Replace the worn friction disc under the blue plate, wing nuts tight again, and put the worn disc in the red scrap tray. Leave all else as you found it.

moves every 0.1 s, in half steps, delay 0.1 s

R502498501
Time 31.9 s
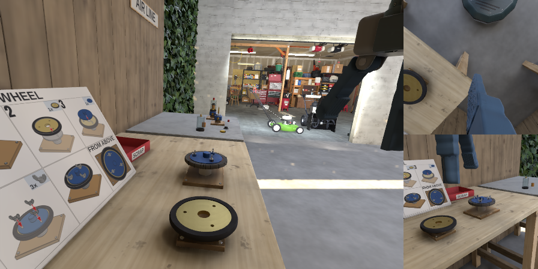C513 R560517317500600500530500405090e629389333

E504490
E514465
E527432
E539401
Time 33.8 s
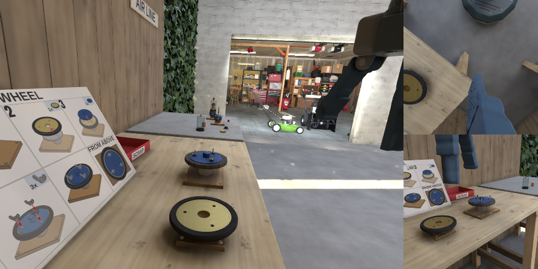C513 R560517317500600500530500404090e629389333

hold
hold
hold
hold
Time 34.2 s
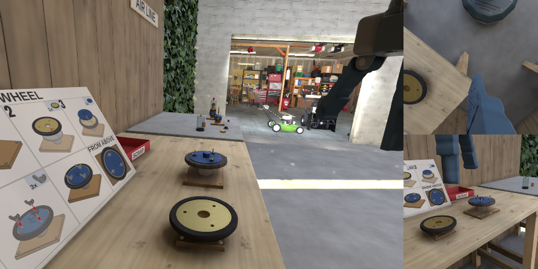C513 R560517317500600500530500404090e629389333

hold
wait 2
B500497500
B500490500
B499482500
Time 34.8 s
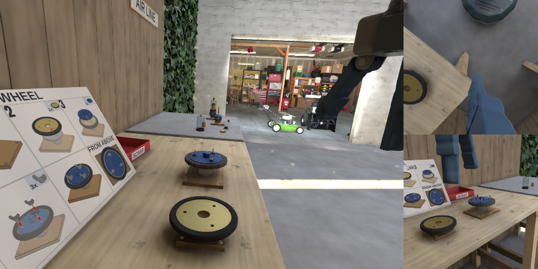C513 R560517318500600500530500404090e629389333

B499474500
B499466500
B499459501
B498452501
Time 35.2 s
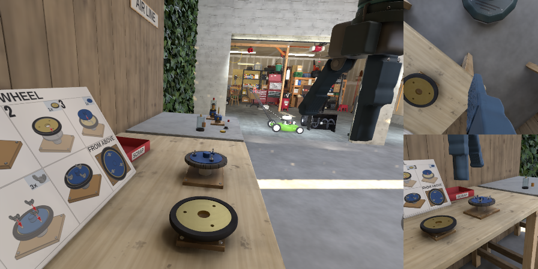C513 R557517329500600500530500405090e626389343

B498446500
B498441500
B498437501
B498433501
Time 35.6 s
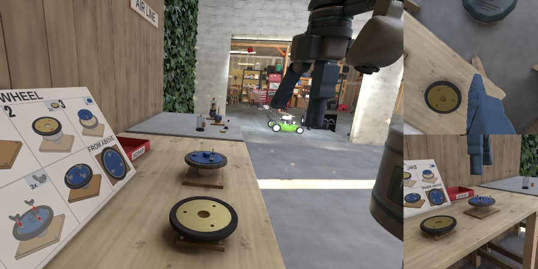C513 R551517352500600500530500405090e620389365

B498430500
B498428500
B498427501
B497427501
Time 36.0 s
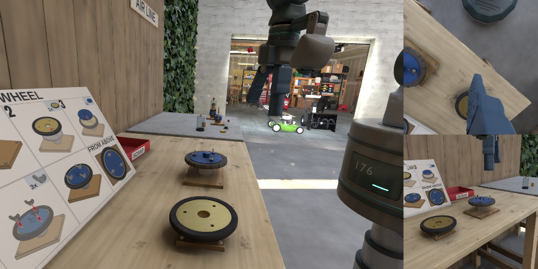C513 R542517380500600500530500405090e612389393

B497428500
B498431500
B498434501
B498438501
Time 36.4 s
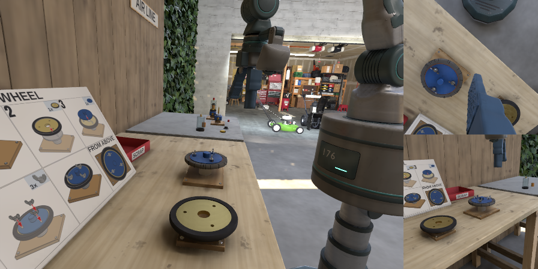C513 R534517410500600500530500405090e604389422

B498442500
B498448500
B499454500
B499461500
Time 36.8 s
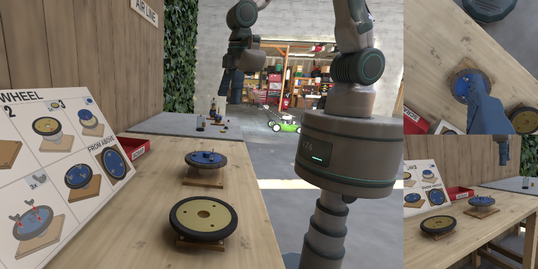C513 R528517432500600500530500405090e597389446

B499469501
B499477501
B499485500
B500493500
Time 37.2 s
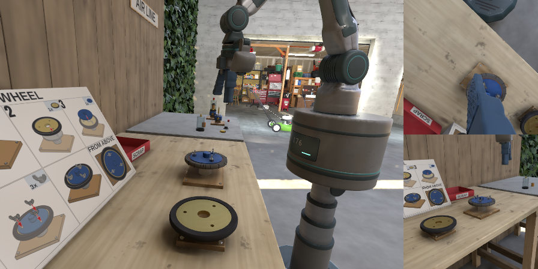C513 R524517444500600500530500405090e593389459

hold
hold
hold
hold
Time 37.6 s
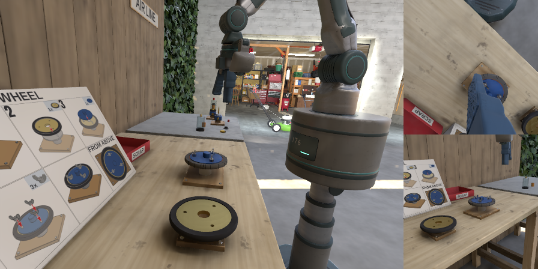C513 R524517444500600500530500405090e592389461

R485518476484514518500
R466536451468528534500
R460542449470530539500
R463538455479528539500
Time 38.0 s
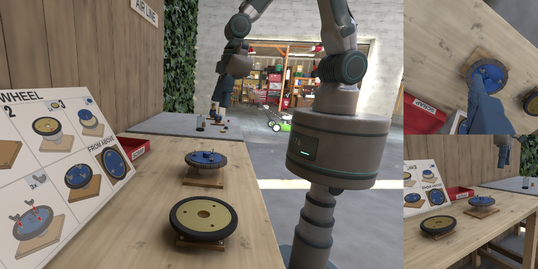C513 R519522438485598487519490402090e592389461

R462540456486528538500
R460550458496530542500
R460562460508532546500
R463564465519530546500
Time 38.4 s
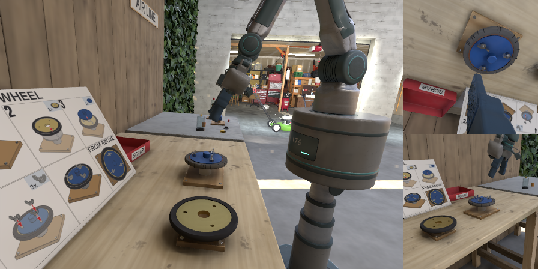C513 R511533430455589488501487401090e586393455

R474556478525526538500
R489532491517514524500
hold
hold
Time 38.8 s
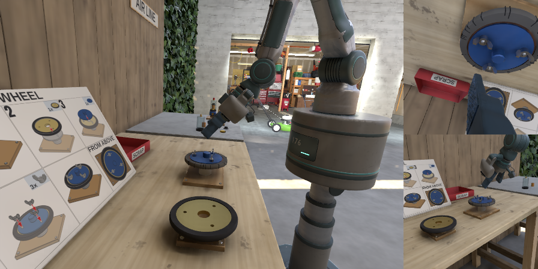C513 R506543426437577507488500401090e577404438

hold
hold
R500502500
R504524504
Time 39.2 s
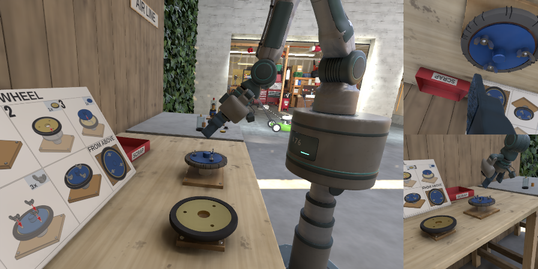C513 R506543426436577507489500401090e577404438

R507546507
R507550507
R504538502500502500500
R506522485
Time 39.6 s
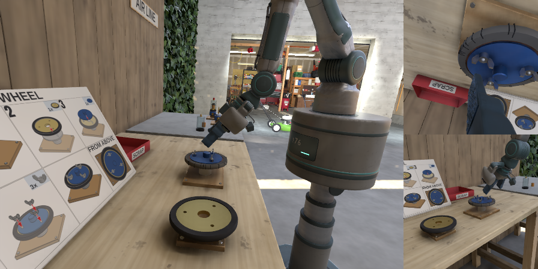C513 R506552427436577507488500401090e572410435

R511510471
R517504476
R521498489
R530496498
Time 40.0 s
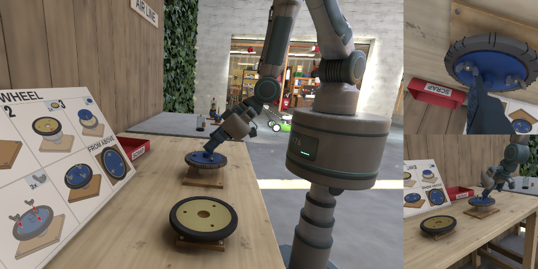C513 R508554422436576508488500401090e571413430

R537496503
R533498518
R522500532
R503500540
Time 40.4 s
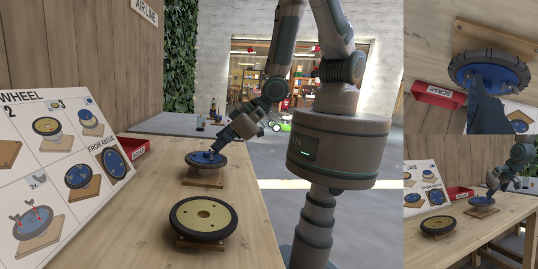C513 R514554424436576508488500401090e573412430

R487500542
R472498532
R463496512
R462496489
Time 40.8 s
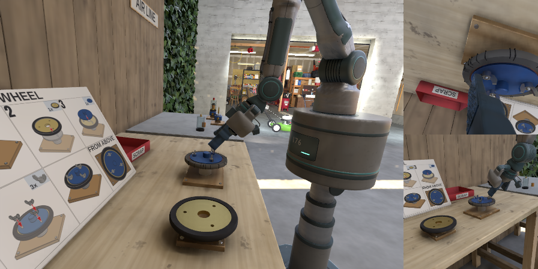C513 R512553429436577507488499401090e571411434

R476496471
R497494460
R513494460
R529498472
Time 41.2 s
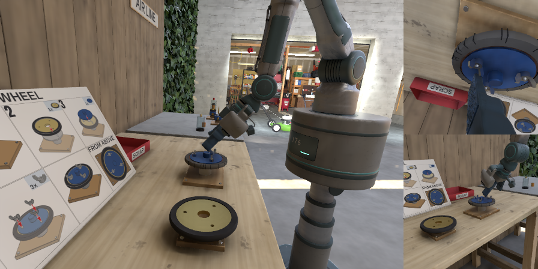C513 R507553424436577508488500401090e571412433

R537500489
R538502511
R530502529
R515500540
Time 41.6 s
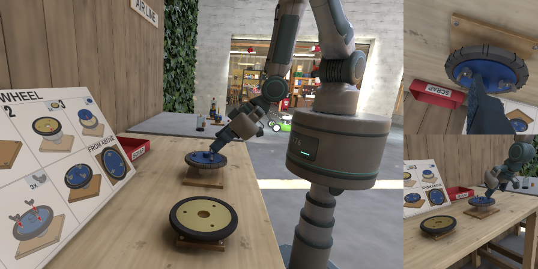C513 R513553422436576508488500401090e574412429

R497500545
R478500537
R467498526
R464496502
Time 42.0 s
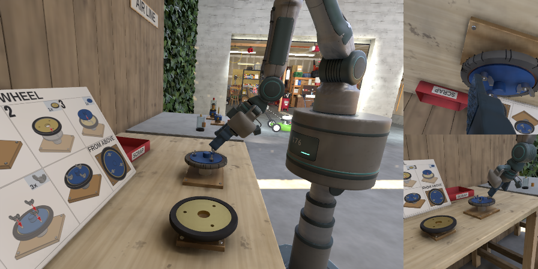C513 R512553429436577507488500401090e571411433

R466498484
R482494466
R501492460
R520494463
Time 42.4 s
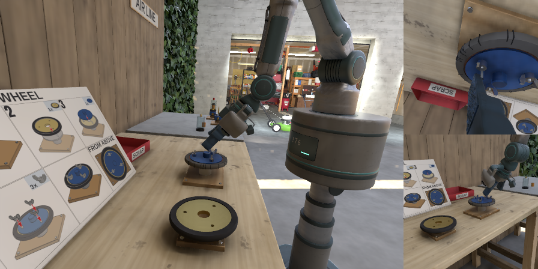C513 R506553425436577508488500401090e570412433

R532498478
R538500497
R536502518
R526502533
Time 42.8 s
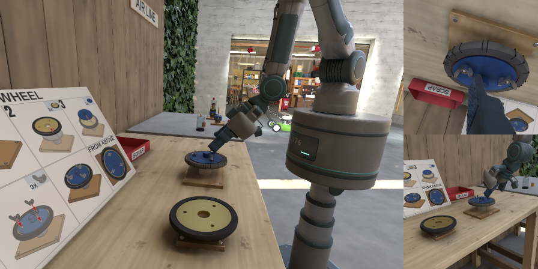C513 R512553421436576508488500401090e574412429

R511502543
R489500542
R474498535
R464498518
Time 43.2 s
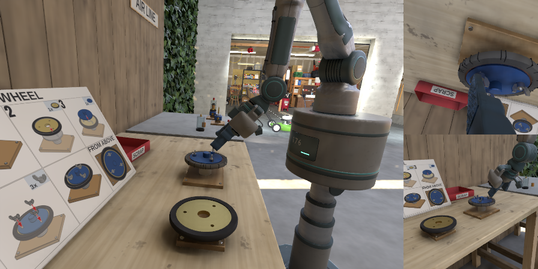C513 R513553428436577507488499401090e572411433

R461498497
R471496475
R489492463
R509492461
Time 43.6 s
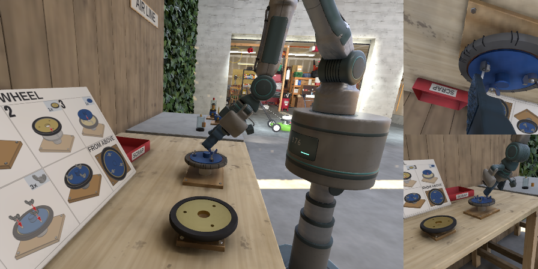C513 R506553427437577508488500401090e570412434

R524496467
R534500486
R539502503
R533502522
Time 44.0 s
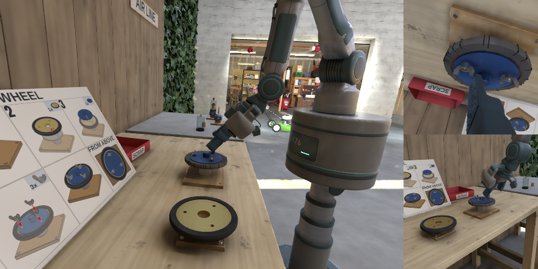C513 R511553421436577508488500401090e573412430

R523500537
R503500544
R485500540
R469498528
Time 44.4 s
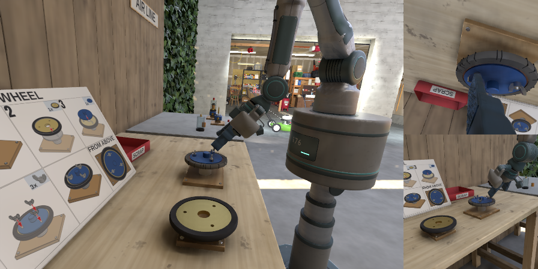C513 R514553427436576507488499401090e573411432

R461496511
R464498488
R476496471
R497492460
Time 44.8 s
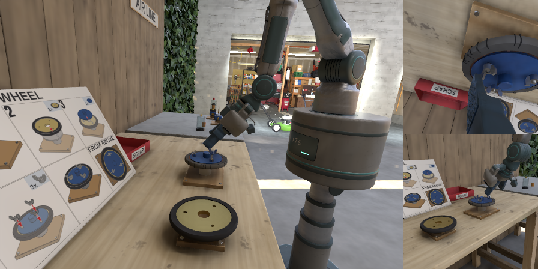C513 R508553429436577507488500401090e570412435

R513492460
R527496474
R533500492
R524500501
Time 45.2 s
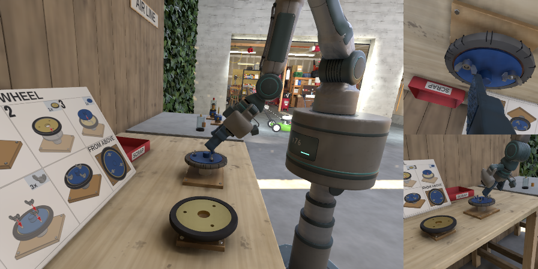C513 R510552421436577508488500401090e573411430

hold
R502498502
hold
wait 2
R502496504
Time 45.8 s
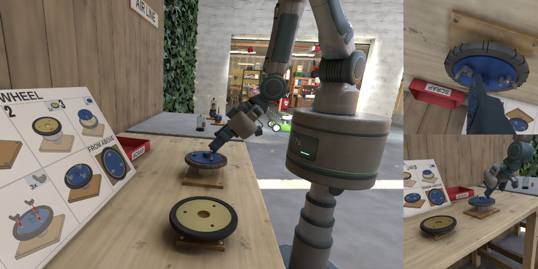C513 R512552421436577508488500401090e574411430

R502494504
hold
hold
hold
